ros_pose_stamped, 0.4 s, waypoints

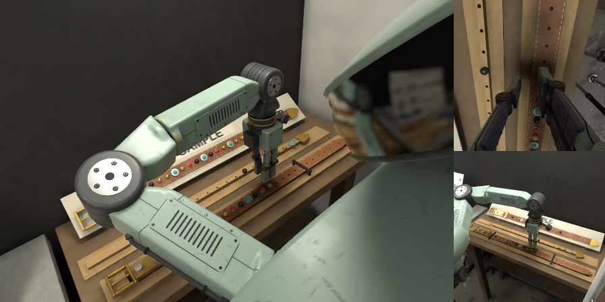R 583 -193 56, 0 0 -100, -100 -7 0, 23. Base. Camera 139 205 576, 67 -44 -60, -60 -80 -8
pose: {position: {x: 0.5832, y: -0.1925, z: 0.0560}, orientation: {x: 0.730, y: -0.683, z: 0.000, w: 0.001}}
gripper: {position: 0.0227}
base: {forward: 0.0000, left: 0.0000, turn_left: 0.000}

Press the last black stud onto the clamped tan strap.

pose: {position: {x: 0.6551, y: -0.1920, z: 0.0489}, orientation: {x: 0.587, y: -0.809, z: 0.001, w: 0.000}}
